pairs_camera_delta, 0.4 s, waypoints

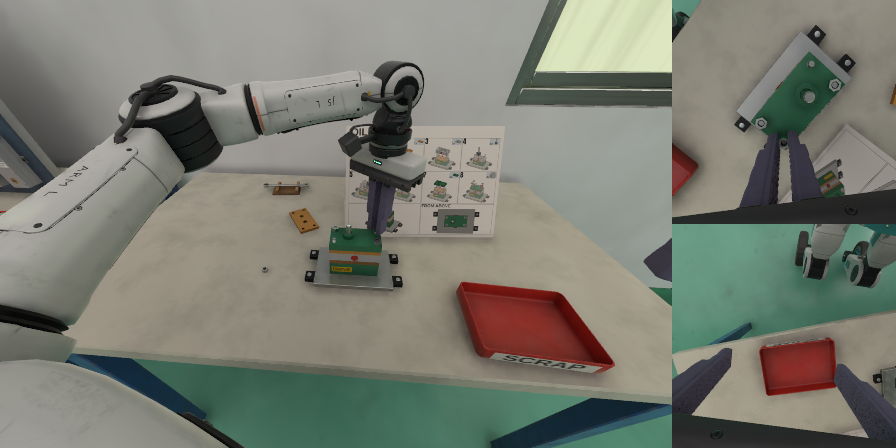R 370 54 185, -1 78 62, -92 -26 31, 128. L 89 4 486, 1 78 62, -70 -44 56, 12. Base. Head 24 38. Camera 429, 0 -78 -62

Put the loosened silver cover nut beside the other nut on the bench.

R: position x=-1 y=+0 z=+1 rotation rx=+0.0 ry=+0.3 rz=-0.4 | L: position x=+0 y=+0 z=+0 rotation rx=-0.1 ry=-27.9 rz=-21.8 grip=-12 | base forward=-1 left=+0 turn_left=+0.0 | head pan=-0.1 tilt=-0.1
